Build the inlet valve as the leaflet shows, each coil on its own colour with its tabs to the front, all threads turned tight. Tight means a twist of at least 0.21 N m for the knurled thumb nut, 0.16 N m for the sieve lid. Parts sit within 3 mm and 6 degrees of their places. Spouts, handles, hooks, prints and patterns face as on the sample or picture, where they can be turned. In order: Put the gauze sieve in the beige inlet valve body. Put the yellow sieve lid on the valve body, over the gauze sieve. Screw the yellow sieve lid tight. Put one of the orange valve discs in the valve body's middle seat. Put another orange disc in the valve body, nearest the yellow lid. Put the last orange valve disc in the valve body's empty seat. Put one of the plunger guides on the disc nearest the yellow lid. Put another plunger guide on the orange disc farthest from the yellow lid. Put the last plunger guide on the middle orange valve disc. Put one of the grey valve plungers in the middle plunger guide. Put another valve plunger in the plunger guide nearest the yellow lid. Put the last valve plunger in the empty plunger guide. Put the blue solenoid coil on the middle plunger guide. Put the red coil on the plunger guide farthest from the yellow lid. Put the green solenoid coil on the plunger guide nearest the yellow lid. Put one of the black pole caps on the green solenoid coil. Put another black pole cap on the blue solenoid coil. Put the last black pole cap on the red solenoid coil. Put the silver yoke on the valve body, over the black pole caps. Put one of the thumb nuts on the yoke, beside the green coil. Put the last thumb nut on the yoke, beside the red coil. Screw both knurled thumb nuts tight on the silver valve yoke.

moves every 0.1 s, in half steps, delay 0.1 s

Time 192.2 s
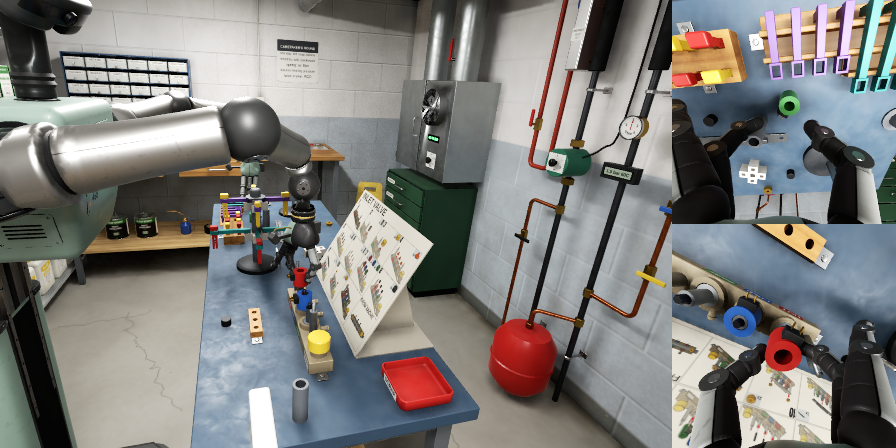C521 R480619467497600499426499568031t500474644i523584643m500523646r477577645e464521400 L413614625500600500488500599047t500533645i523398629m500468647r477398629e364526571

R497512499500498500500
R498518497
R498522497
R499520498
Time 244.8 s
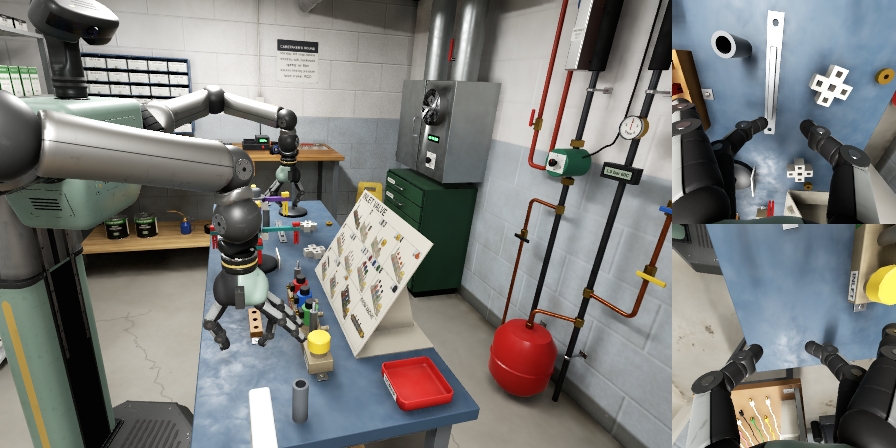C521 R461614393500600500598500520049t500466644i523603629m500532646r477603629e409519347 L452616605500600500596500527037t500528645i523401632m500473647r477400631e381525612

L455534559500502500500e460542518
L462526545500502500500e470532512
L479514523e483516506
Le498504501
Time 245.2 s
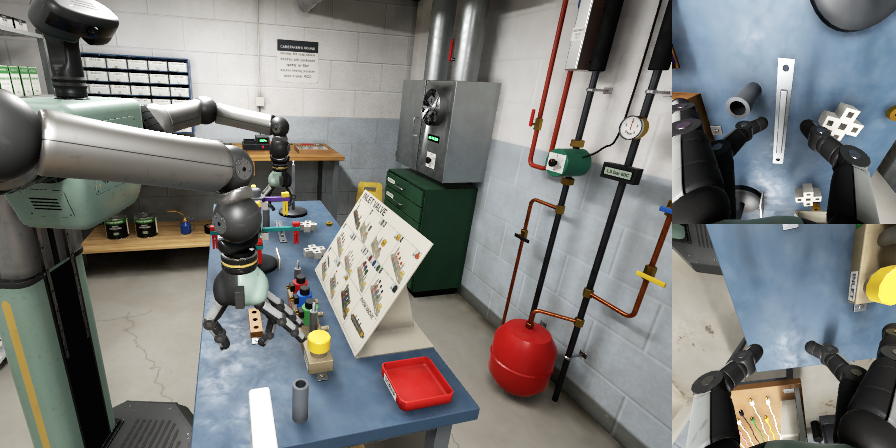C521 R461614394500600500598500520049t500466644i523603629m500532646r477603629e409519347 L444622616500600499596500526037t500528645i523401632m500473647r477400631e374531615

hold
hold
hold
L497496499
L499498491t500497500i500496497m500504500r500498498
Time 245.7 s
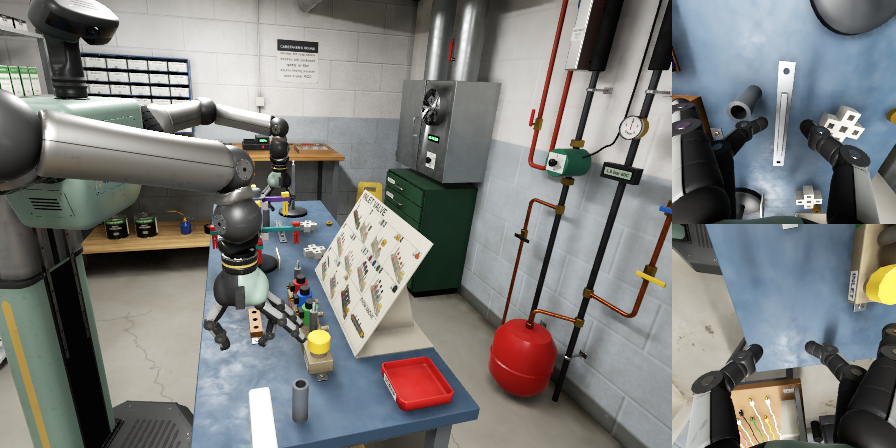C521 R461614393500600500598500520049t500466644i523603629m500532646r477603629e409519347 L444622616500600500596500526037t500528645i523401632m500473647r477400631e373532615

L504502476t500493500m500508500
L506506465t500490500m500507500
L506512465t500495500m500506500
L506518468t500495500m500505500
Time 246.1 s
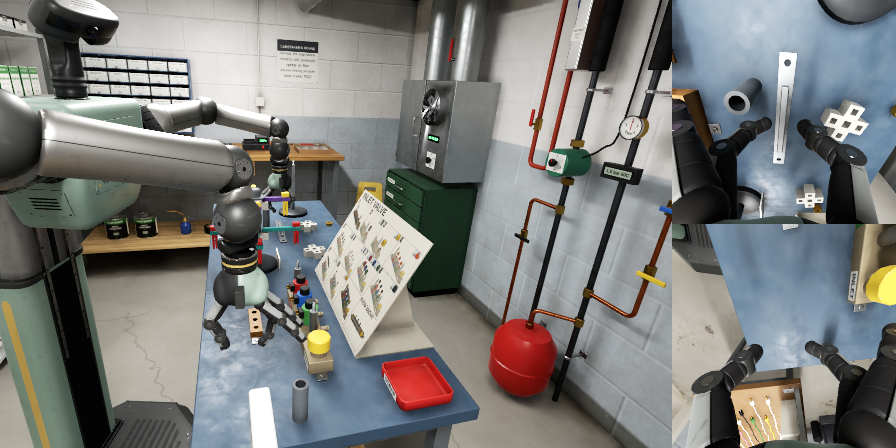C521 R461614394500600500598500520049t500466644i523603629m500532646r477603629e409519347 L445623612500600500596500526026t500523645i523398630m500479647r477400632e375532614

L505522471t500497499m500506498
L503526475t500489496i500503503m500517493r500500499
L502528480500502500500t500498500i500501500m500501500r500497497
L500526486t500496499i500501501m500506499r500498498
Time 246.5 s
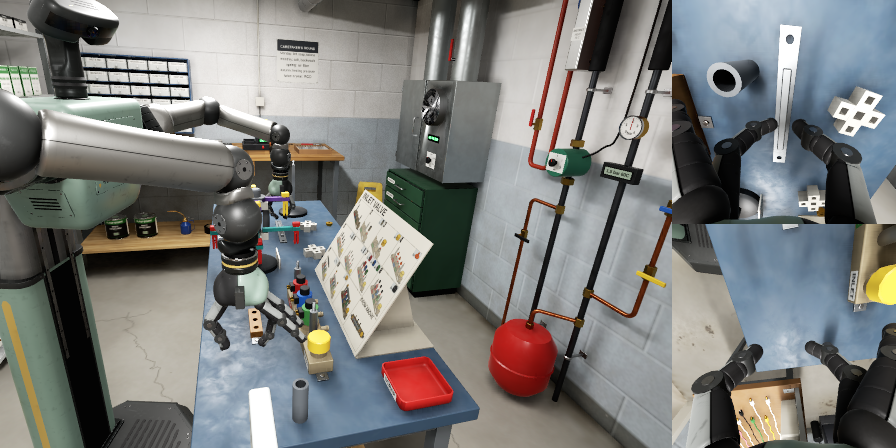C521 R461614393500600500598500520049t500466644i523603629m500532646r477603629e409519347 L447629605500600500596500526012t500517644i523398629m500487645r477401632e378532614

L499524491t500503502i500499499m500493503r500495496
L500518496i500496497m500495502r500497498e511512498
L499510498i500497497r500496496e506512499
L497512499i500499499r500497497e506508499
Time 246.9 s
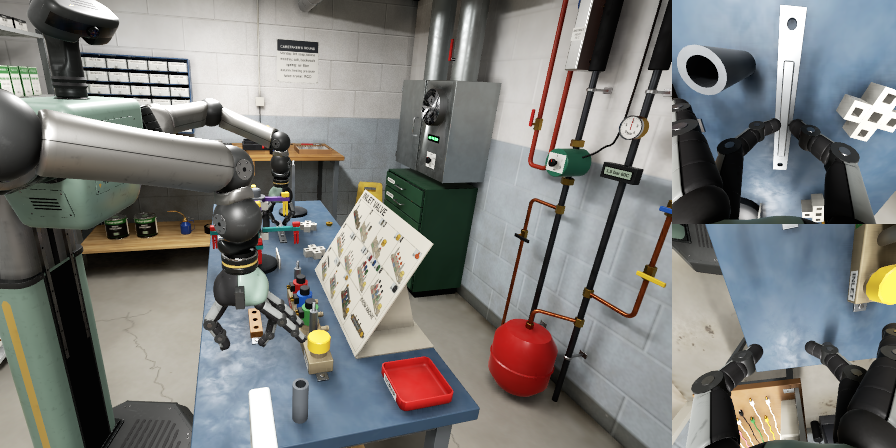C521 R461614393500600500598500520049t500466644i523603629m500532646r477603629e409518347 L447634603500600500597500525011t500516644i523399631m500487646r477400632e380533613

L499516498e508508497
L499516498e507508500
L497514499
L497508499
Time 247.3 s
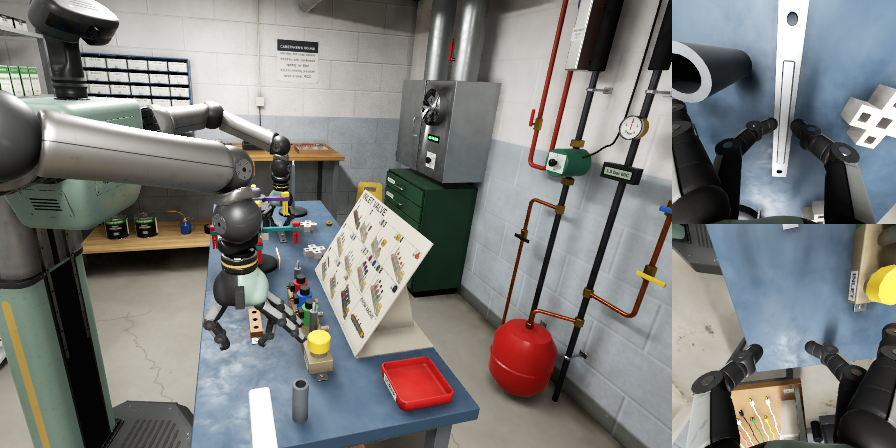C521 R461614393500600500598500520049t500466644i523603629m500532646r477603629e409518347 L447638603500600500597500525015t500517645i523398629m500485647r477398629e381536613

hold
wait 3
L499500498
L500500496
hold
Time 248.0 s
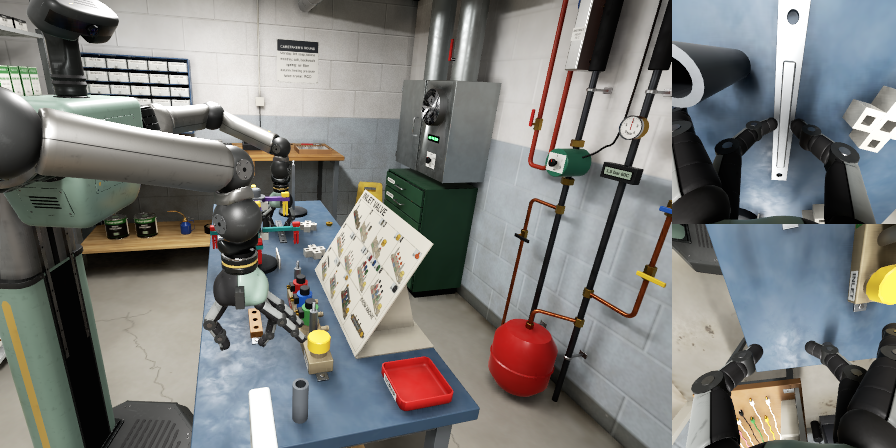C521 R461614393500600500598500520049t500466644i523603629m500532646r477603629e409518347 L447639603500600500597500526015t500517645i523398629m500485646r477398629e381536613

Lm500499500
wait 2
Lt500496500m500503500
L497498499t500495500m500504500
Lt500495500
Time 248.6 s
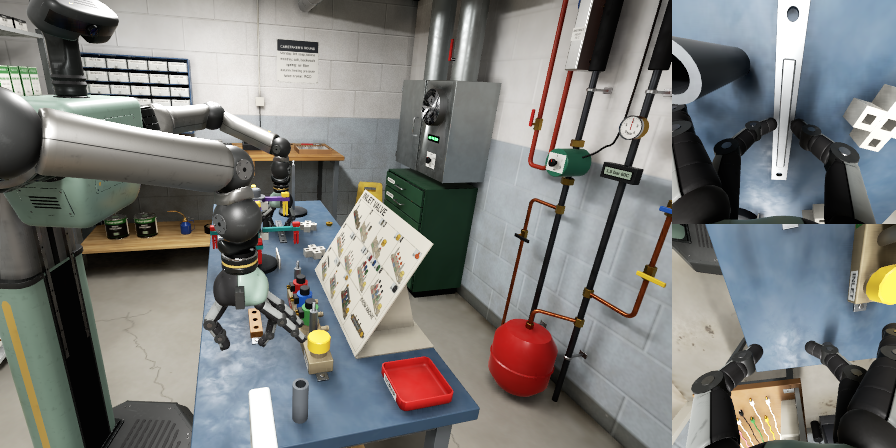C521 R461614393500600500598500520049t500466644i523603629m500532646r477603629e409518347 L447639603500600500597500525015t500517645i523398629m500484646r477398629e381536613

Lt500497500m500505500
Lt500494497m500509496r500501501
Lt500482491i500504503m500527486r500505504
Lt500471482i500506505m500542471r500506505
Lt500469481i500506505m500546466r500506505
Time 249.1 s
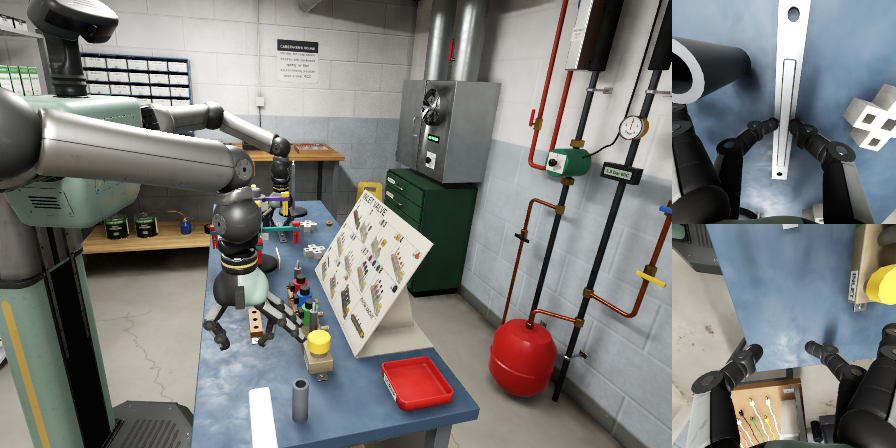C521 R461614393500600500598500520049t500466644i523603629m500532646r477603629e409518347 L447639603500600500597500525010t500513645i523399630m500486647r477399630e381536613

Li500506505m500546465r500506505
Li500506505m500546465r500506505
Li500507505r500507505
Li500507504r500507504
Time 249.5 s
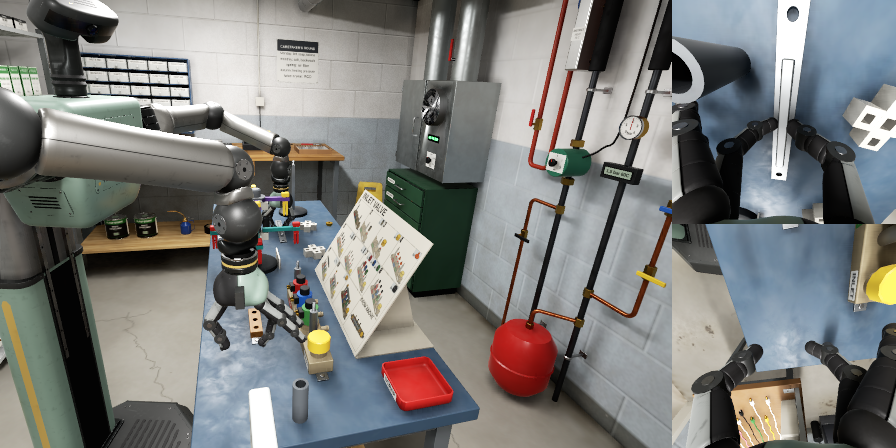C521 R461614393500600500598500520049t500466644i523603629m500532646r477603629e409518347 L447639603500600500597500526008t500511643i523406636m500486647r477406636e381536613

L498488497i500504503r500506504
L500468496i500505503r500506504
L507446484i500505503r500507504
L515432467i500502501r500503502
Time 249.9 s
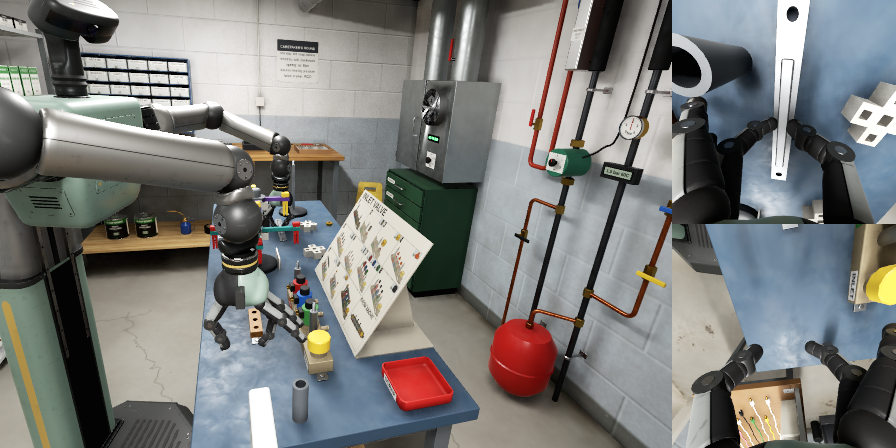C521 R461614394500600500598500520049t500466644i523603629m500532646r477603629e409518347 L447636603500600500597500525008t500511643i523412640m500485647r477413641e380535613

L521428454i500502501
L526428451i500502501r500501500
L524430452501498502500r500500499e536466482
L523432450e538456478
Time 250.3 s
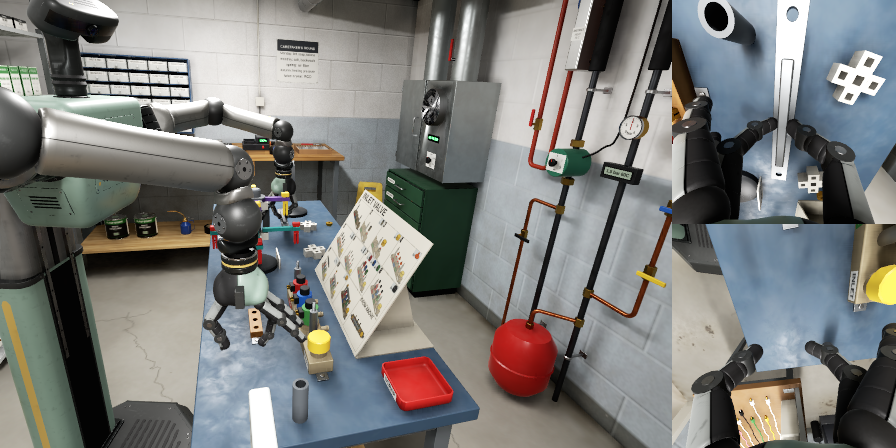C521 R461614393500600500598500520049t500466644i523603629m500532646r477603629e409519347 L453619593500600500597500526008t500511643i523416643m500485647r477418644e385529611

L524430447i500502501r500502501e538446474
L524430447r500505502e537438469
L524432447e537436465
L524432447e538442462
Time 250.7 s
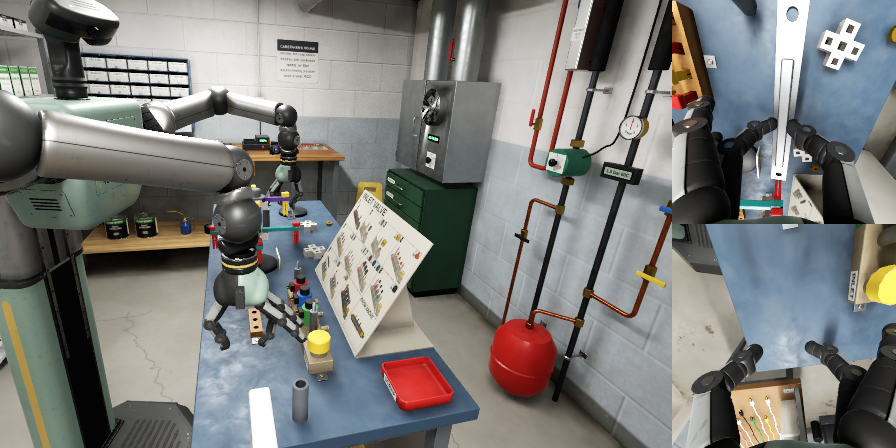C521 R461614393500600500598500520049t500466644i523603629m500532646r477603629e409519347 L458607583500600500596500526008t500511643i523418644m500485647r477419644e391520607

L524434447499500503500e537442458
L524438447e535442454
L526438444e533442451
L525440439500498500500e533444446
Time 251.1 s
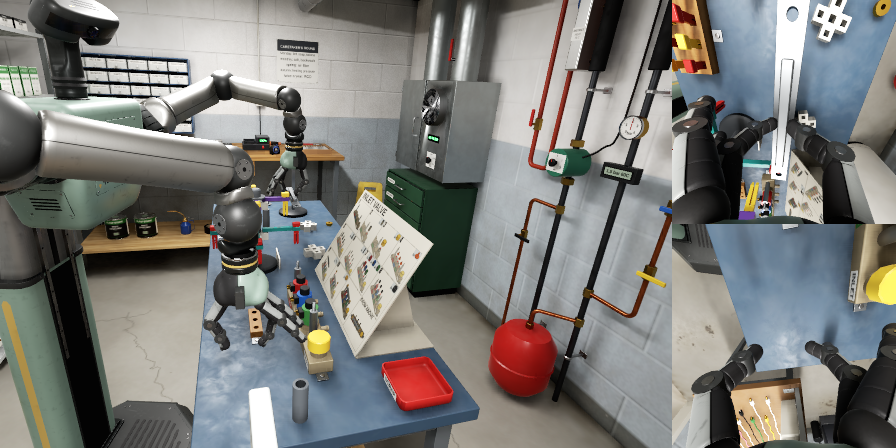C521 R461614393500600500598500520049t500466644i523603629m500532646r477603629e409519347 L464593571499600500597501526008t500511643i523418644m500485647r477422645e397507598

L524444437e533450444
L525448435498500501500e532450438
L526454432498500501500e535456435
L525460427
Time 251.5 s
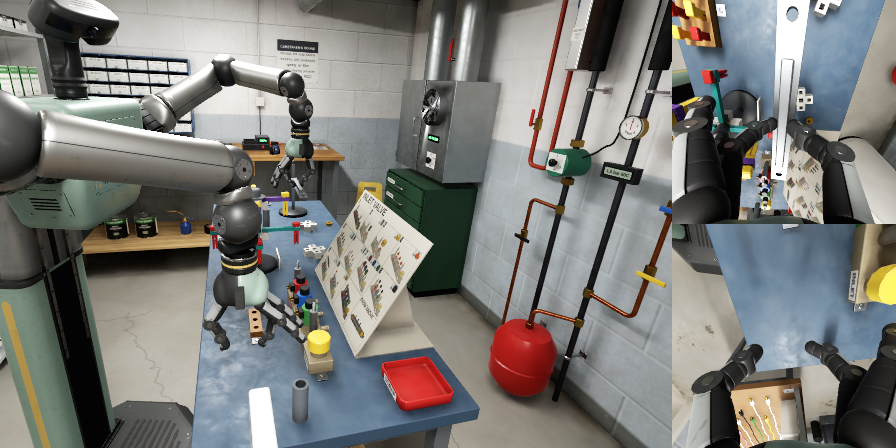C521 R461614393500600500598500520049t500466644i523603629m500532646r477603629e409519347 L471579555498600499596502527008t500511643i523418644m500485647r477422645e405493583

L526468425e537472432
L525476423499498503500e534472427
L524484419e538484429
L522496418e539498438
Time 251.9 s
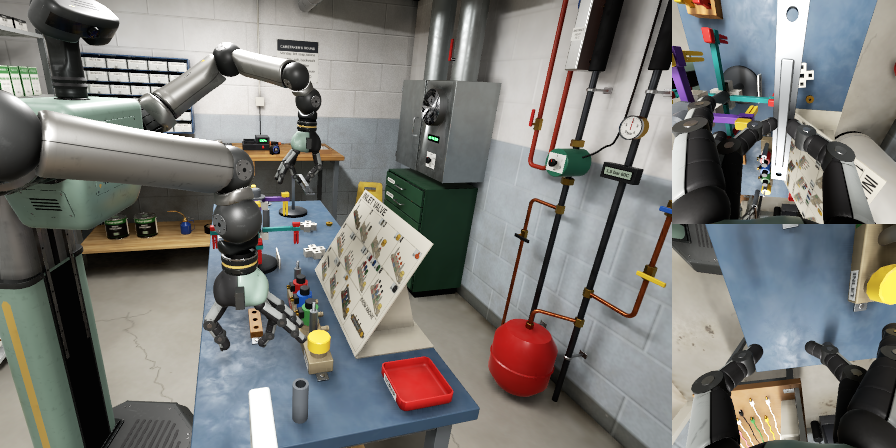C521 R461614393500600500598500520049t500466644i523603629m500532646r477603629e409519347 L477573538496600499596504528008t500511643i523418644m500485647r477422645e412487568

L520506419e538506441
L518512420e538510441
L513518419
L508522419498500501500
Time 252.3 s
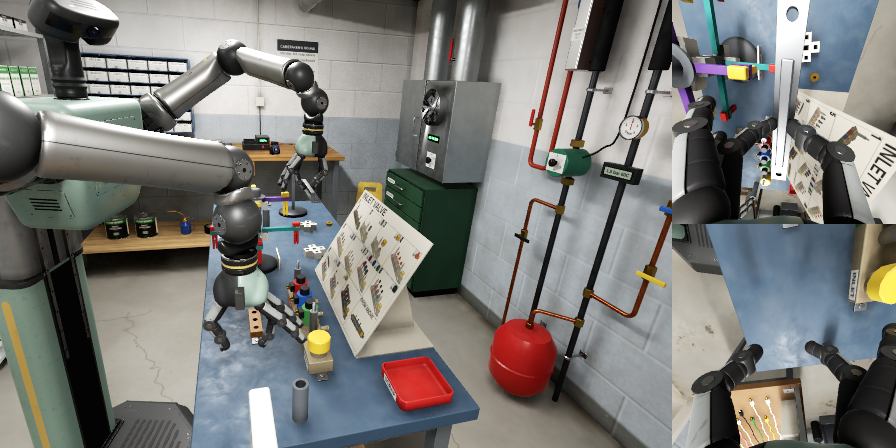C521 R461614393500600500598500520049t500466644i523603629m500532646r477603629e409519347 L481574522496600499596504528008t500511643i523418644m500485647r477422645e418488559

L505526421
L499532423
L494534423500498500500
L493536424
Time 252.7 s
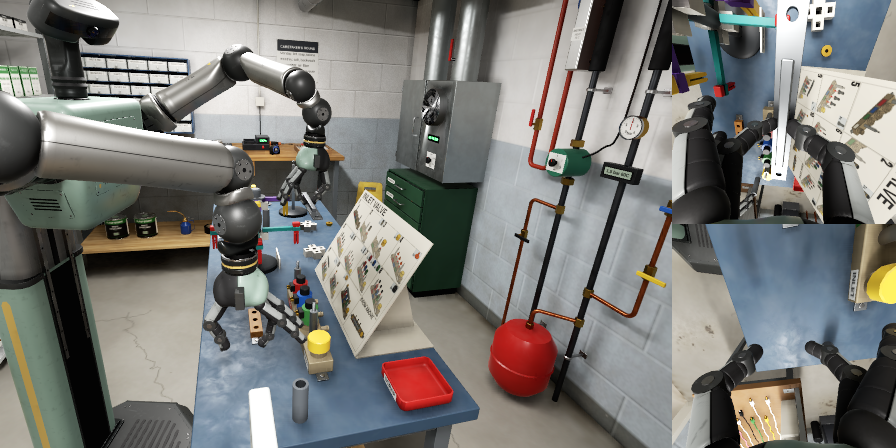C521 R461614393500600500598500520049t500466644i523603629m500532646r477603629e409519347 L483582502495600499596505528008t500511643i523418644m500485647r477422645e427494545

L488538425
L485540427
L480542430
L477544434e516526454
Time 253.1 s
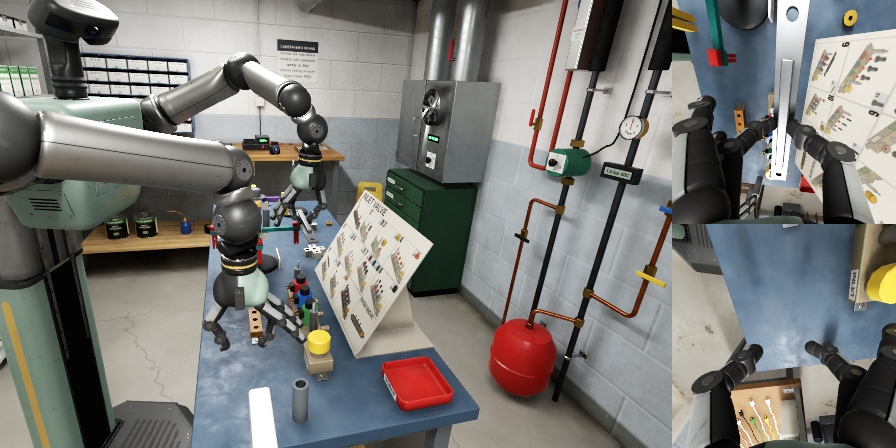C521 R461614393500600500598500520049t500466644i523603629m500532646r477603629e409519347 L481590487495600499596505529008t500511643i523418644m500485647r477422645e430498538

L474546432498500501500e514526451
L471544435
L473542439
L477538448
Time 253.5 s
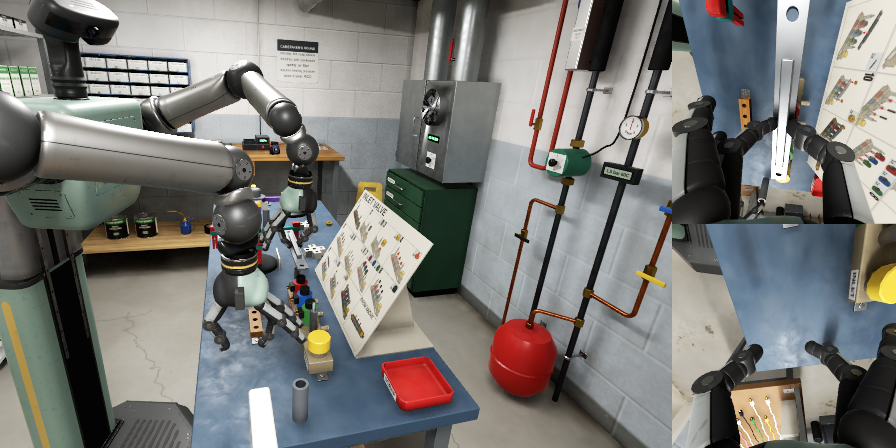C521 R461614393500600500598500520049t500466644i523603629m500532646r477603629e409519347 L476600471494600499596506529008t500511643i523418644m500485647r477422645e433504528

L482526464
L490508485
hold
hold
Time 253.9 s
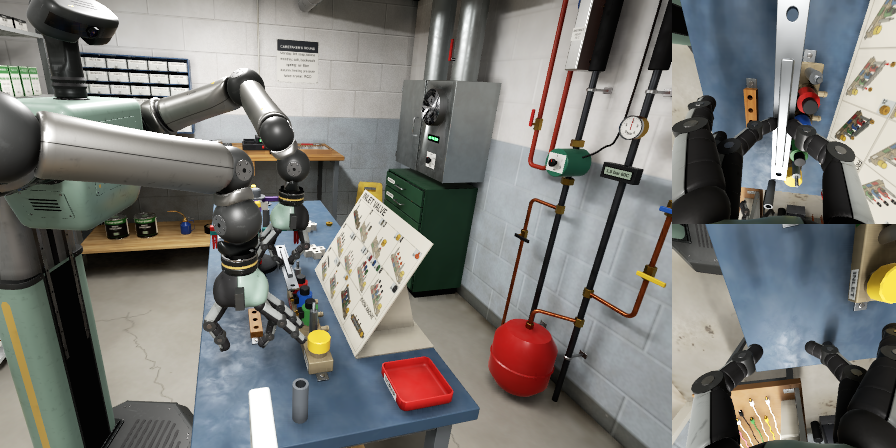C521 R461614393500600500598500520049t500466644i523603629m500532646r477603629e409519347 L473606462494600498596506529008t500511643i523418644m500485647r477422645e435508522

hold
hold
hold
L499498506
hold
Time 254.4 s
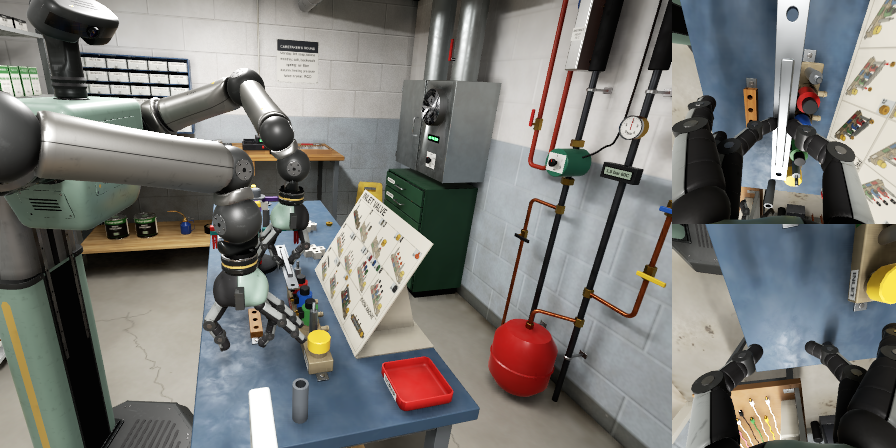C521 R461614393500600500598500520049t500466644i523603629m500532646r477603629e409519347 L473606463494600498596506529008t500511643i523418644m500485647r477422645e435508522

hold
hold
L522500482498500501500
L545504462497500502500
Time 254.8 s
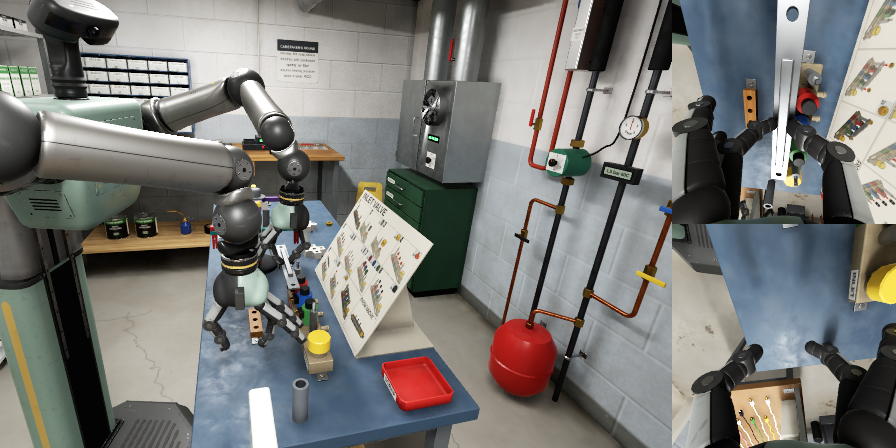C521 R461614393500600500598500520049t500466644i523603629m500532646r477603629e409519347 L473606463494600498596506529008t500511643i523418644m500485647r477422645e435508523

L549508457498500504500
L541506464497500502500
L527502476
L516498488
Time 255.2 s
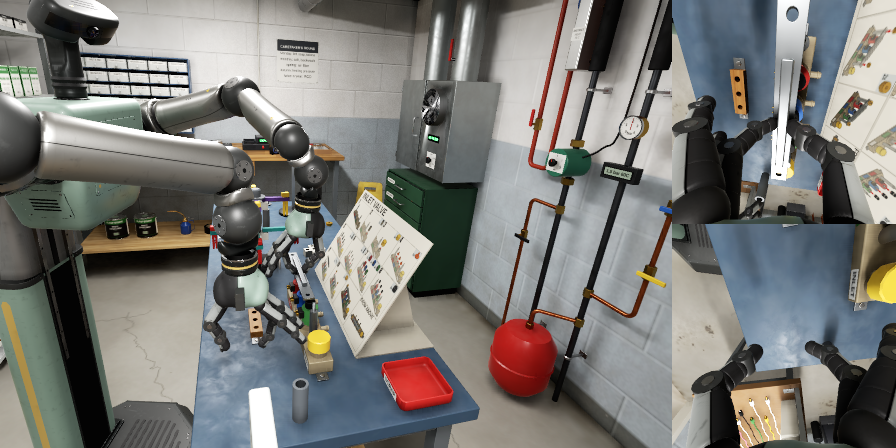C521 R462615393500600500598500520049t500466644i523603629m500532646r477603629e409519347 L484608454492600496595509528008t500511643i523418644m500485647r477422645e434515506

L505500497
L499504503
L497506502
L497504502
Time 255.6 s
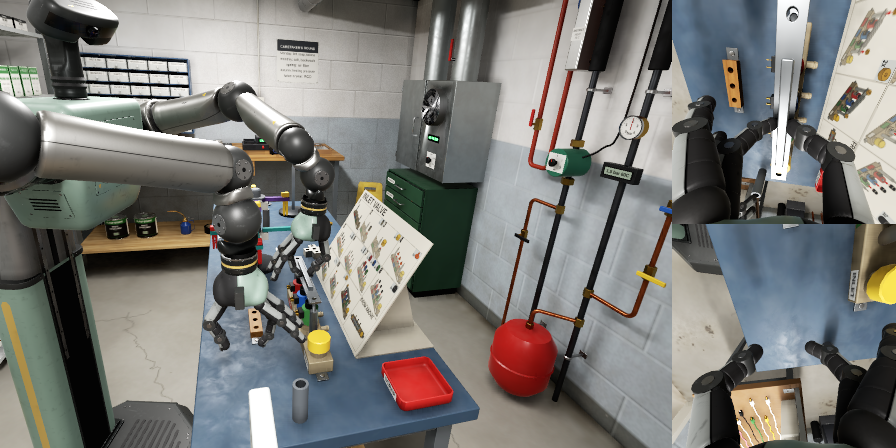C521 R461614393500600500598500520049t500466644i523603629m500532646r477603629e409519347 L486609453492600496596509528008t500511643i523418644m500485647r477422645e434516504

L497504502
L497504502
hold
hold
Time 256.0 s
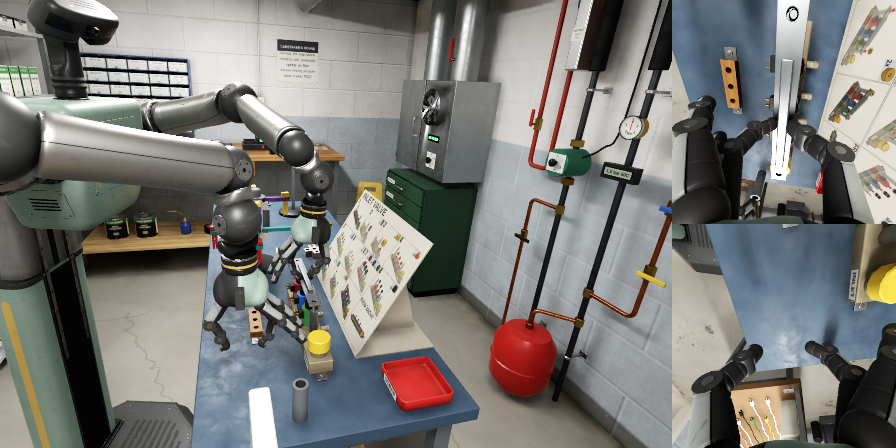C521 R461614393500600500598500520049t500466644i523603629m500532646r477603629e409519347 L486610452492600496596509528008t500511643i523418644m500485647r477422645e434517504

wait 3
L496498505
hold
L495496503
hold
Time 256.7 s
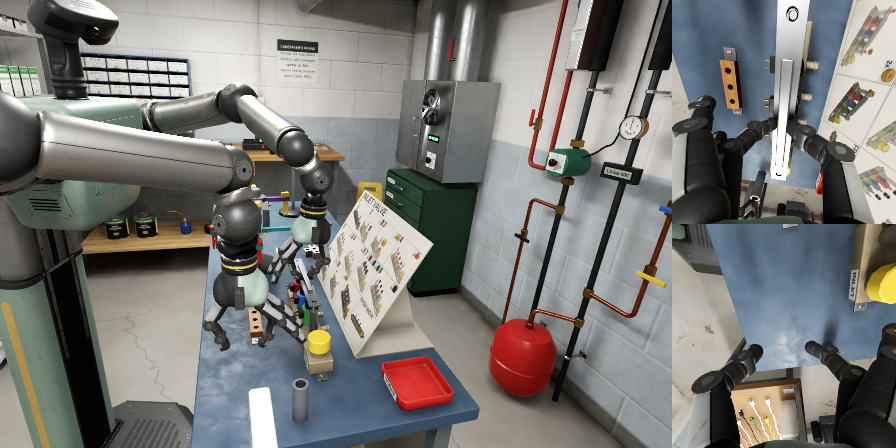C521 R461614393500600500598500520049t500466644i523603629m500532646r477603629e409519347 L486610453492600496596509528008t500511643i523418644m500485647r477422645e434517505

hold
L497504502
L497508502
L497512502
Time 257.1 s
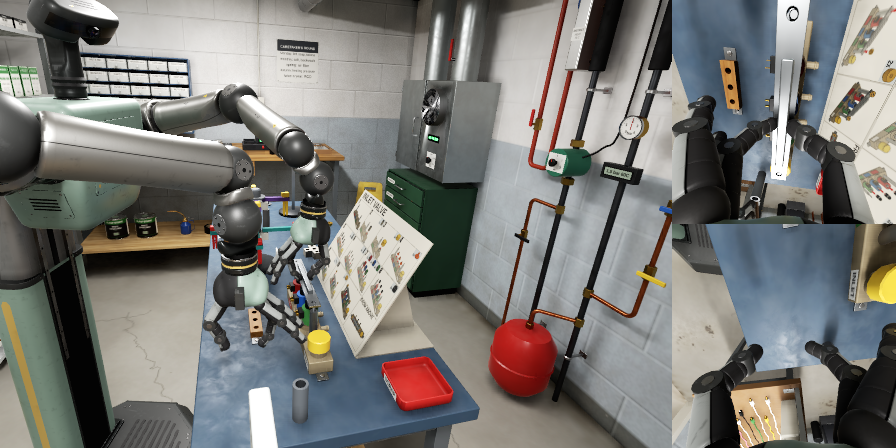C521 R461614393500600500598500520049t500466644i523603629m500532646r477603629e409519347 L486611453492600496596509528008t500511643i523418644m500485647r477422645e434518505

L497514502
L497510502
L497506502
hold
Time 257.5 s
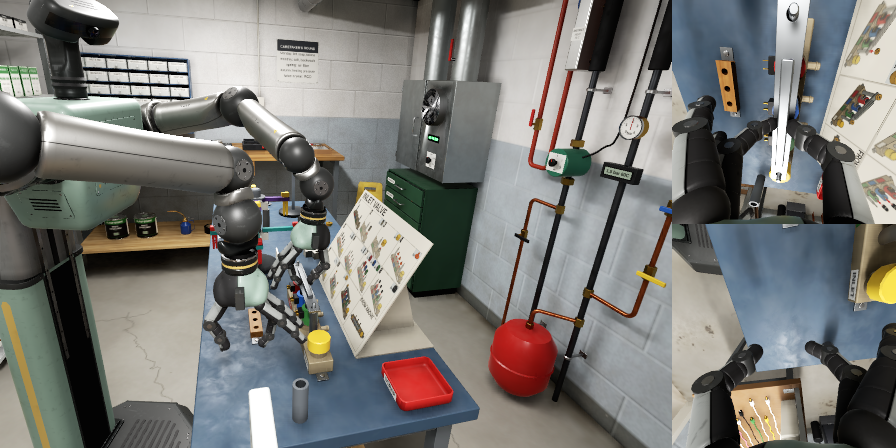C521 R461614393500600500598500520049t500466644i523603629m500532646r477603629e409519347 L486614452492600496596509528008t500511643i523418644m500485647r477422645e435519504

hold
hold
R497478502500506500500 L498498504t500474485i500499499m500543470r500498499
R497460502500512500500 L498500504t500488493i500491494m500527485r500489494
R497454502500520500500e497476507 Lt500504500i500483489m500504497r500480488
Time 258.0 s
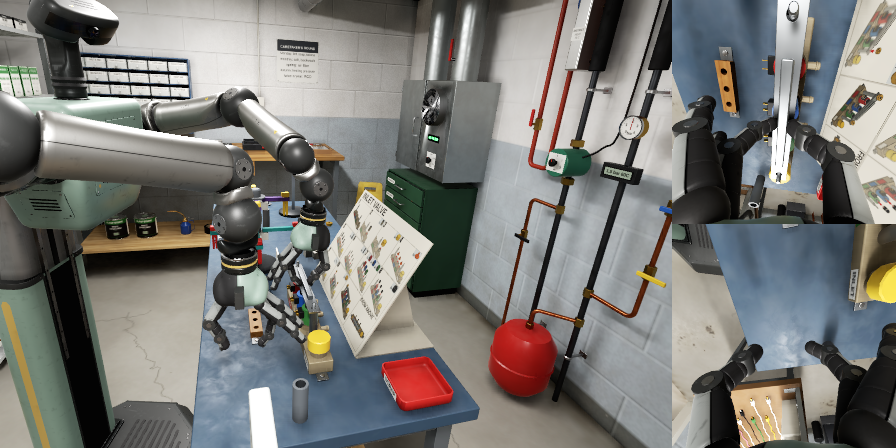C521 R461613393500600500598500519049t500466644i523603629m500532646r477603629e409518347 L486614453492600496596509528008t500511643i523418644m500485647r477422645e435519504

R497458502500526500500e496466509 L495496503t500511501i500483489m500495499
R499458503500530500500e495472508 L497492502t500512502i500487490m500494499r500488492
R498458501500530500500e497480507 L497488502t500510502m500492501r500492494
R497456502500526500500e495476508 L497474502t500504501m500496501r500494495
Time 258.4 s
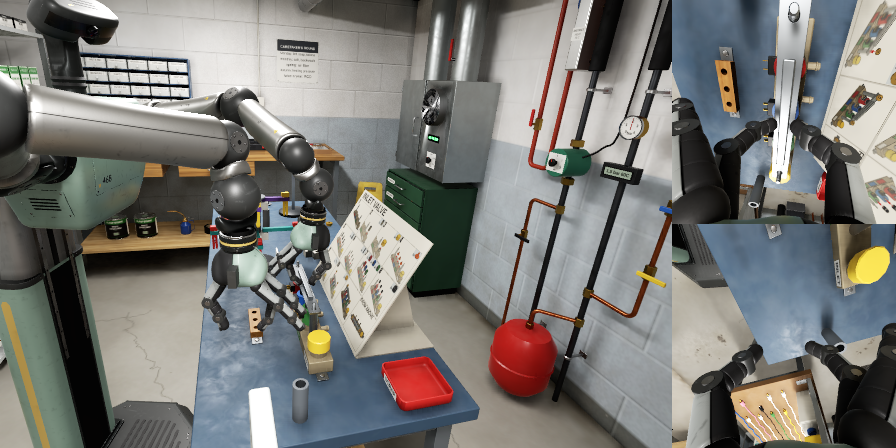C521 R461604393500600500600500500049t500466644i523603629m500532646r477603629e407512347 L486614453492600496596509528017t500518644i523401632m500483646r477403634e435519505

R497456502500518500500e495468510 L496454505i500496496m500499500
R497472502500510500500e498480508 L496432517t500499500
Re500492504 L497420533m500501500
L498422558
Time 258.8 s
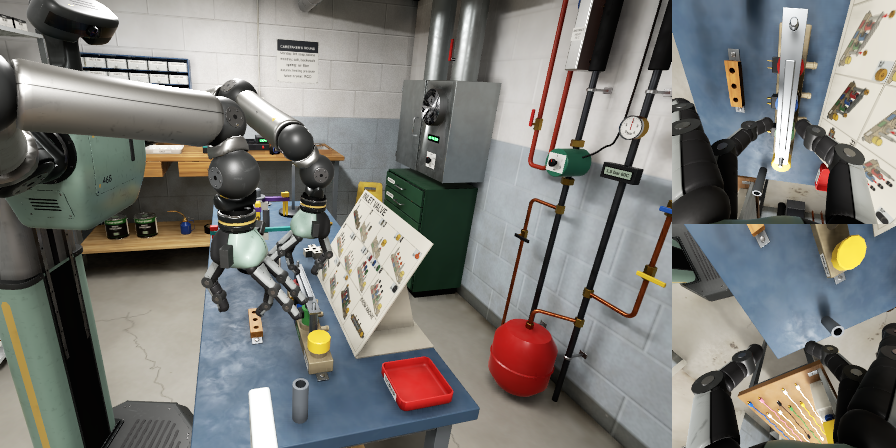C521 R461596393500600501599500485049t500466644i523603629m500532646r477603629e405507348 L486602455493600496596508528025t500522645i523400632m500480646r477398629e433510508

L498434579
L500452597
L499468604502500499500
L499474607
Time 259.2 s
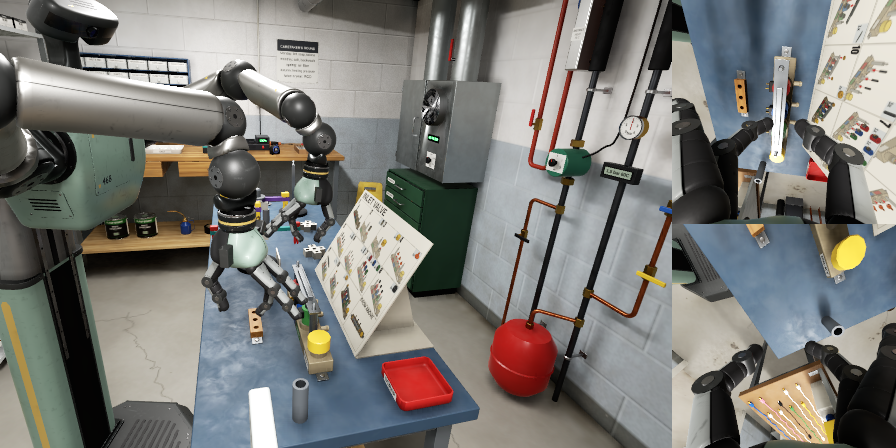C521 R461596393500600501599500486049t500466644i523603629m500532646r477603629e405506348 L486590469493600496596508528024t500522645i523400632m500480647r477397629e432502520

L499478604e487474570
L499482607502500499500
L499482607
L499482607502500499500
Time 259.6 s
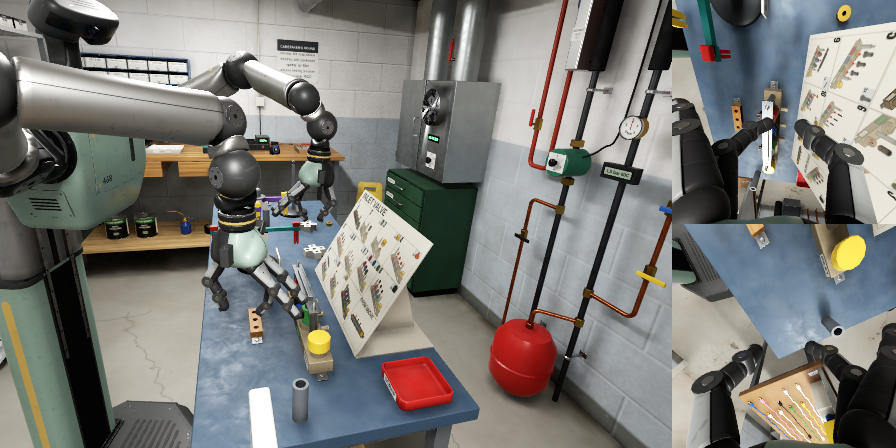C521 R461596393500600501599500486049t500466644i523603629m500532646r477603629e405506348 L486585495494600497596507528024t500522645i523400632m500480647r477397629e428495543

L502480608501500497500
L500480606501500497500
L499482604
L499482604503500498500
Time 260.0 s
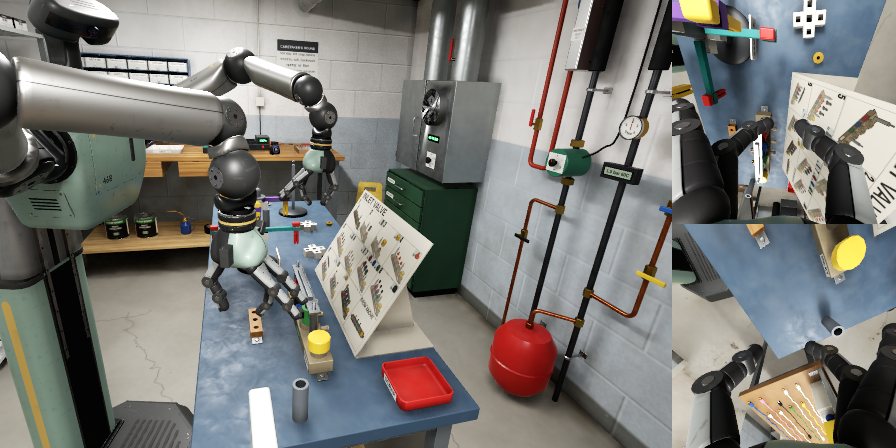C521 R461596393500600501599500486049t500466644i523603629m500532646r477603629e405507348 L487581519496600497596505528024t500522645i523400632m500480647r477398629e423493557

L500482606e476488537
L500482606501500497500e476490534
L501482603501500497500
L500488606
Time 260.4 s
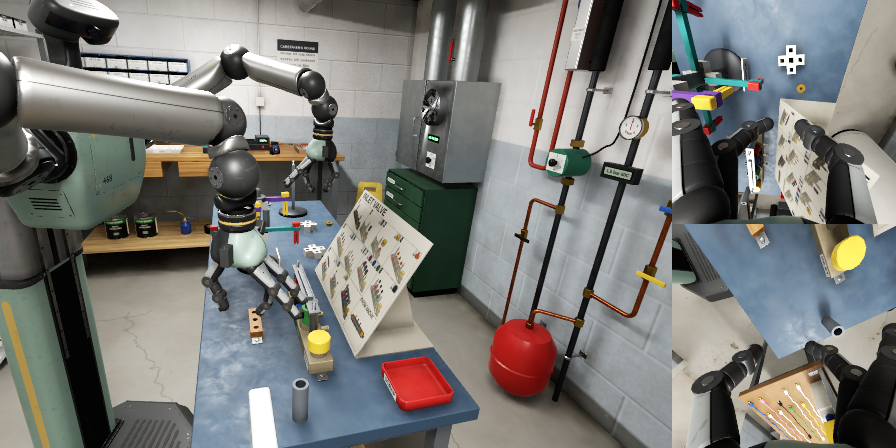C521 R461596393500600501599500486049t500466644i523603629m500532646r477603629e405507348 L488578542498600498596503528024t500522645i523400632m500480647r477397629e416491566

L501500603503500498500
L500528594
L500554583501500497500e505544542
L500578564e512562545
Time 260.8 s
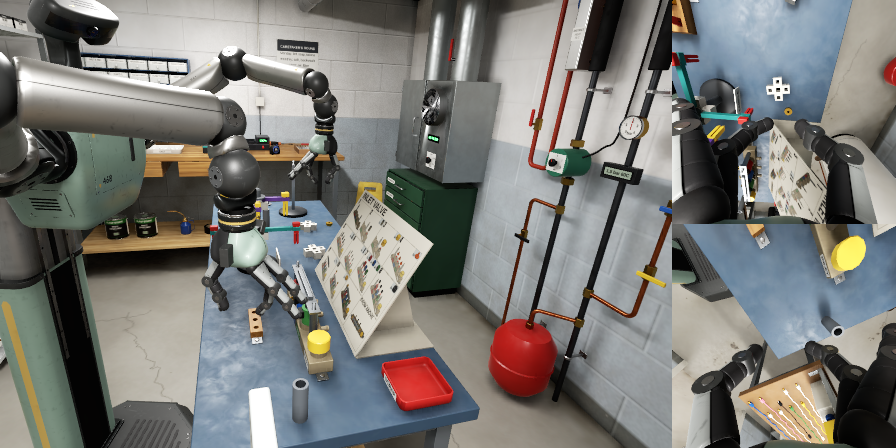C521 R461596393500600500599500486049t500466644i523603629m500532646r477603629e405507348 L488579562498600499596502528024t500522645i523400632m500480647r477397629e414493572

R498498501 L501592542e515566535
L500600526502500499500e518572529
L498600515e518572524
L497582507501500497500e514566519
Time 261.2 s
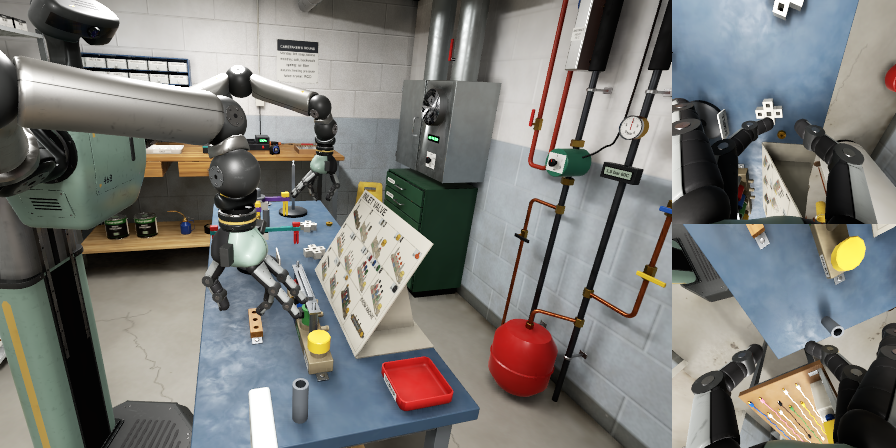C521 R461596393500600500599500486049t500466644i523603629m500532646r477603629e405507348 L489600573499600499596501528024t500522645i523400632m500480647r477397629e417507581

L497562502
L497534499
L499508498
hold
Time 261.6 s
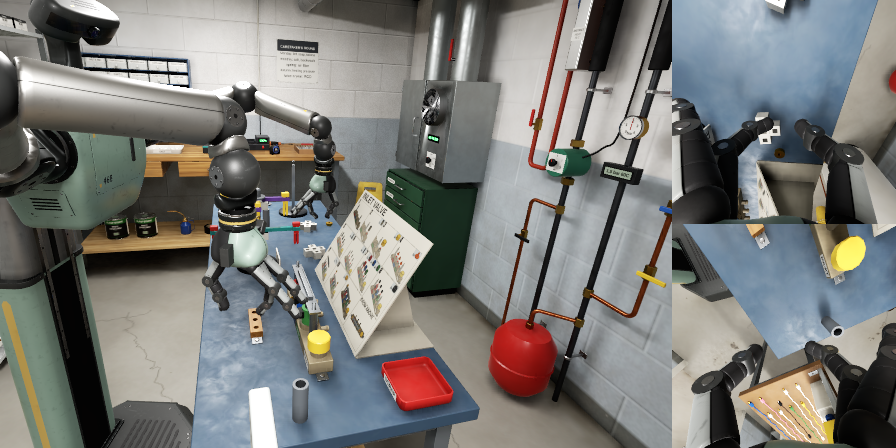C521 R461596393500600500599500486049t500466644i523603629m500532646r477603629e405507348 L489614574500600500596500528024t500522645i523400632m500480647r477397629e418517584

hold
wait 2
L498498497
hold
hold
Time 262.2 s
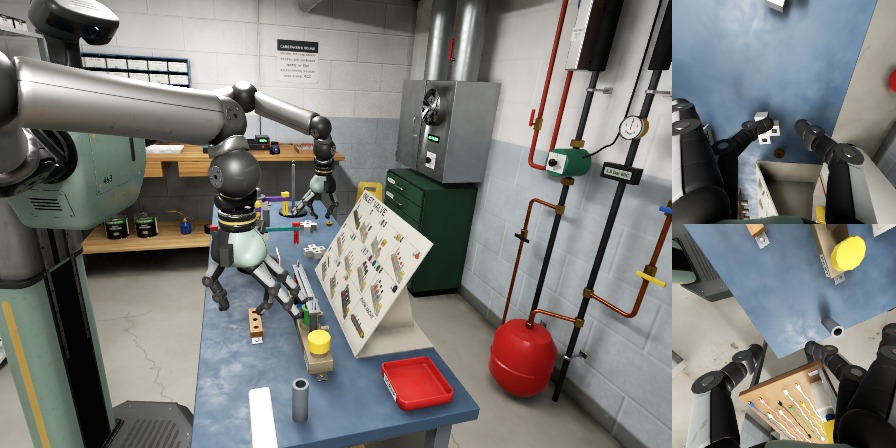C521 R461596393500600500599500486049t500466644i523603629m500532646r477603629e405507348 L489614573500600500596500528024t500522645i523400632m500480647r477397629e418517584

hold
B500501504
B500502513
B500505527
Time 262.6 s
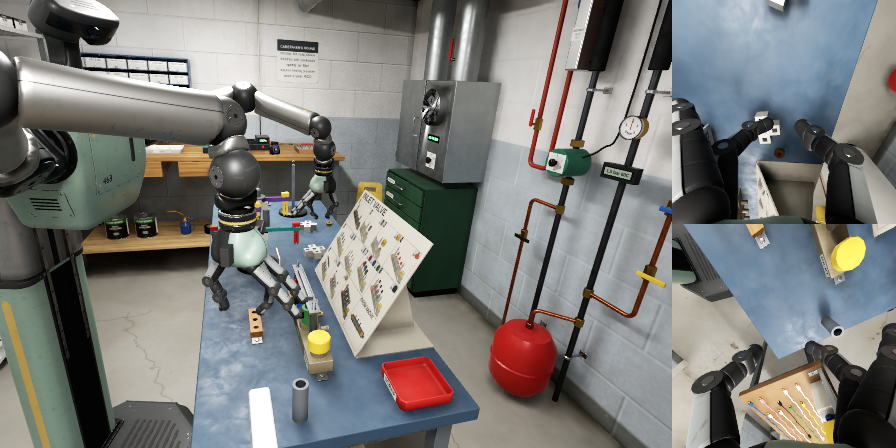C521 R462596394500600501599500487049t500466644i523603629m500532646r477603629e407507350 L488614575500600500596500529024t500522645i523400632m500480647r477397629e416517586

B500507541
B500509552
B499511562
B499513569
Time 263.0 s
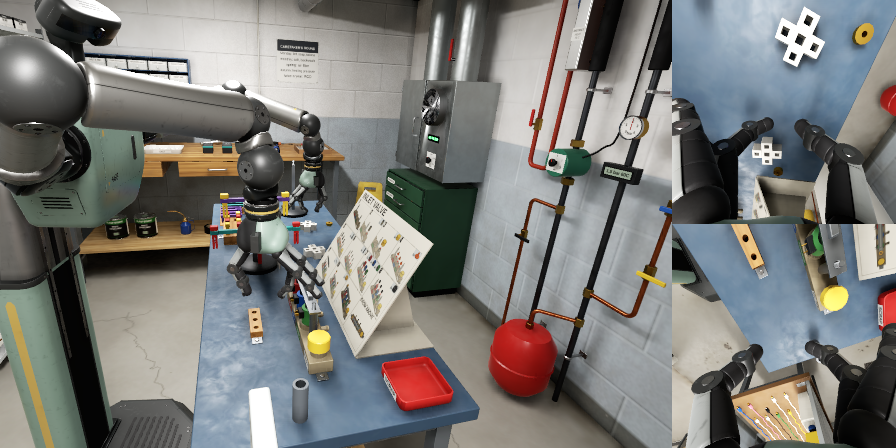C521 R470596411500600501600500498049t500466644i523603629m500532646r477603629e419507360 L476614593500600500592500540024t500522645i523400632m500480647r477397629e404517596

B499513572
B500513572
B499512570
B499511564
